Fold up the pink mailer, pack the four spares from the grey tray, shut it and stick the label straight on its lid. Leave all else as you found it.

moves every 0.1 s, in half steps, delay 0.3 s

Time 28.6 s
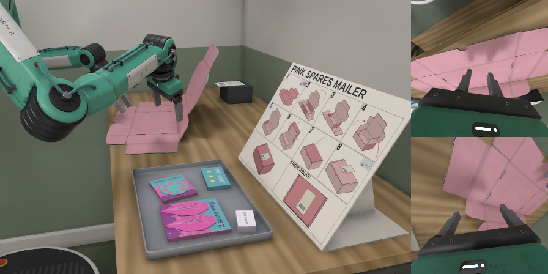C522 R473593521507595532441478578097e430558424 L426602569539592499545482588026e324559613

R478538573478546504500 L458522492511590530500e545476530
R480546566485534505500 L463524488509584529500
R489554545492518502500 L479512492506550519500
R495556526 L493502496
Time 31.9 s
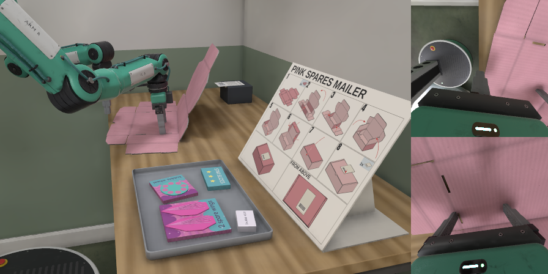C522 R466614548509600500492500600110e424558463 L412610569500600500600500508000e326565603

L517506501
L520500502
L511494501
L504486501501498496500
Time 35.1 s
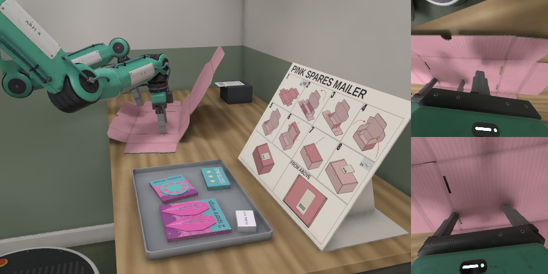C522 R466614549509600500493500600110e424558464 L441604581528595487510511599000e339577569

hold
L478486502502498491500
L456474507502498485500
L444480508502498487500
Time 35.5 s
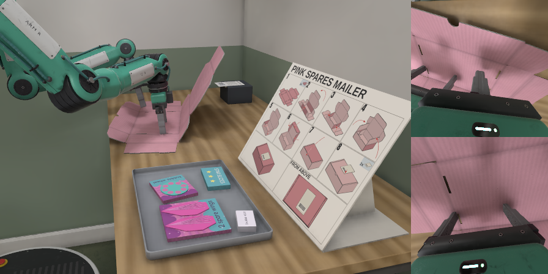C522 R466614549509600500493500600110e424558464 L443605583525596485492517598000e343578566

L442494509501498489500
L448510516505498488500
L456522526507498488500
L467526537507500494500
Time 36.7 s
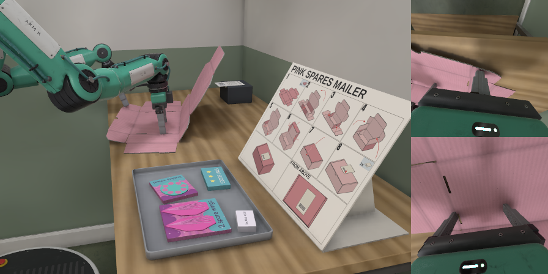C522 R466614549509600500493500600110e424558464 L423611604536593494491510599000e319575572

hold
L493476498
L484454494502504499500
L478454482511522497500
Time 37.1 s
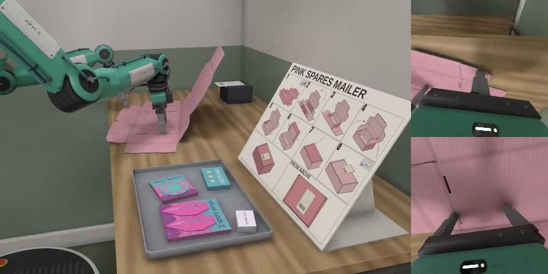C522 R466614549509600500493500600110e424558464 L422612607535593495491509599000e319574573

L476468468521540494500e448484516
L473478458530556489500e431476521
L470486448533568486500e419464530
L475494443535572485500
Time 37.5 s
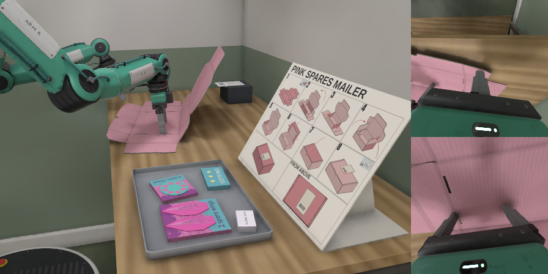C522 R466614549509600500493500600110e424558464 L418604605536593496503503600000e312572576

L480502441538570487500
L486510439540568488500
L494518439540566488500e466468533
L501526441540562488500e481478527
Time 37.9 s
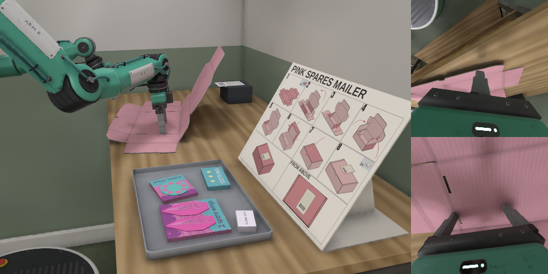C522 R466614549509600500493500600110e424558464 L412601593545589500550475583000e295563584

L505534440542560487500e491484526
L511538445540556482500e492488515
L513536454533546478500
L507524473519526486500
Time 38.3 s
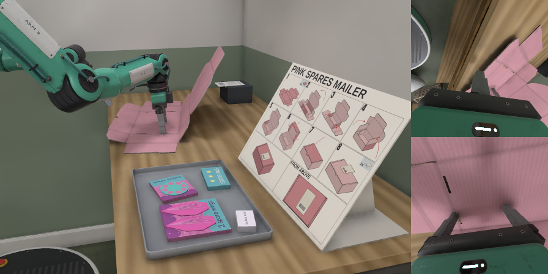C522 R466614549509600500493500600110e424558464 L411606580554584503578449537000e290558591

L502508491
hold
hold
L517498501500500500500
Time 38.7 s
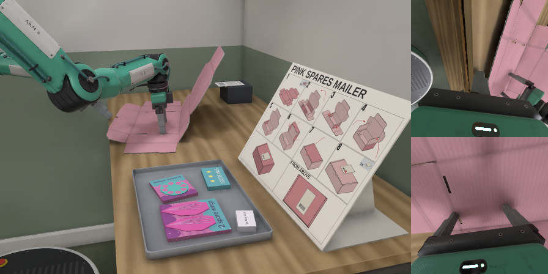C522 R466614549509600500493500600110e424558464 L413613572564577503577436503000e289557591

L532498503500502500500
L537486504
L534472502
L535464500501500502500
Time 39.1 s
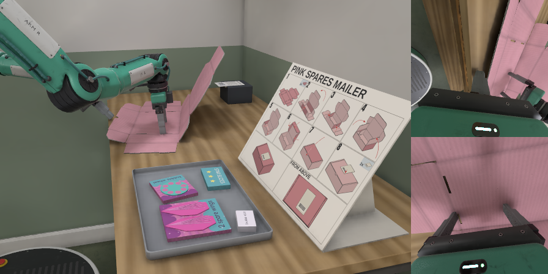C522 R466614549509600500493500600110e424558464 L417613572564577502577436503000e292559592

L535464500500500506500
L525476501
L513490500
hold
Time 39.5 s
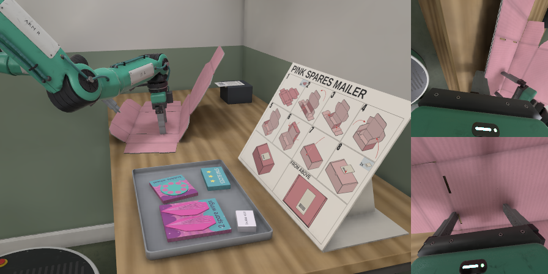C522 R466614549509600500493500600110e424558464 L424606573562578502578438503000e300562595

hold
L502500499
hold
L504498501499498502500
L517488501488484510500
L532476503476470518500
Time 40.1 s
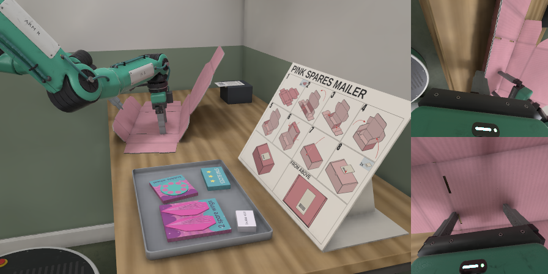C522 R466614549509600500493500600110e424558464 L425605573562579502579438503000e302562596

L540478509463454522500e571544452
L541486517456442521500e573544436
L535492519456438521500e574540434
L534498521457434523500e577534435
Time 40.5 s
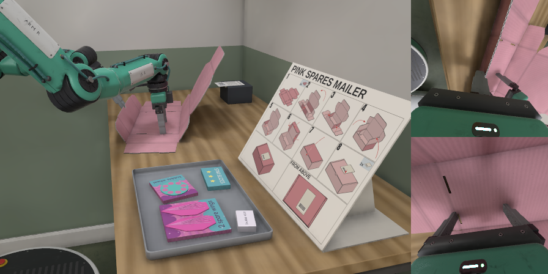C522 R466614549509600500493500600110e424558464 L429602573553585500583448523000e312568590

L534504521459432523500e579526435
L534508521461430522500e577520435
L530512522467430522500e574514440
L528516523471430521500e573510443
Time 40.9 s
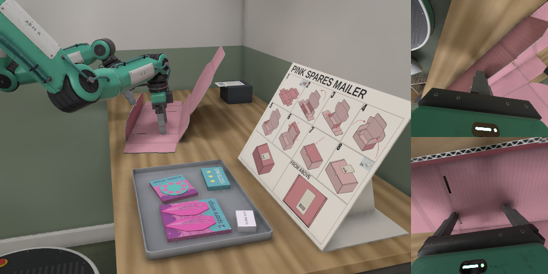C522 R466614549509600500494500600110e424558464 L437601577539592492566478572000e329576575

L528518523473432521500e570504448
L525518520475436520500
L514512512485460513500
L504506507497484505500
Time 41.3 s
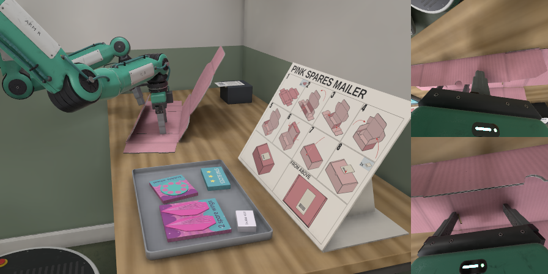C522 R466614549509600500493500600110e424558464 L444603581529595486522508597000e345578563

hold
hold
hold
L480490508502498493500
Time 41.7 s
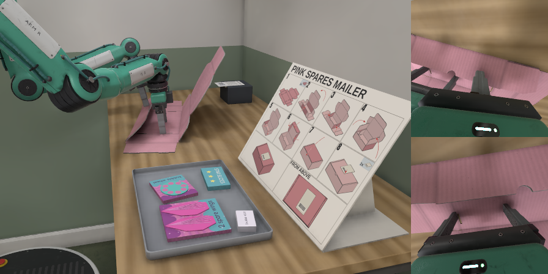C522 R466614549509600500493500600110e424558464 L446605583525595483497518598000e350577559

L455478511502498485500
L443484511502498485500
L441496513503498489500
L448510520505498488500
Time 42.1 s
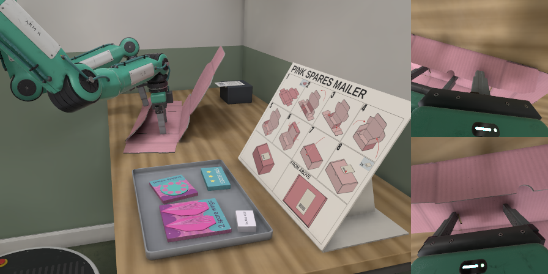C522 R466614549509600500493500600110e424558464 L443603584528595484497518598000e343578558

L456522528507498488500
L470526538507498494500
L481524549506500500500e487498519
L490522557506500505500e502500529
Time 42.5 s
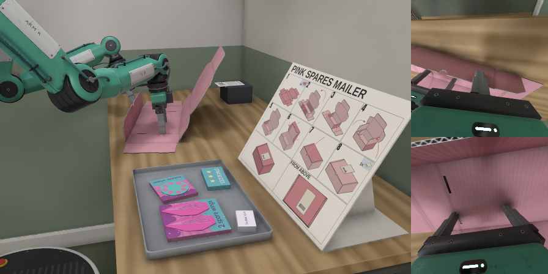C522 R466614549509600500493500600110e424558464 L431603588538592487497515599000e328578557

L493520561504500507500e510500539
L496520562504500507500e512498540
L494518558504502505500
L498510534
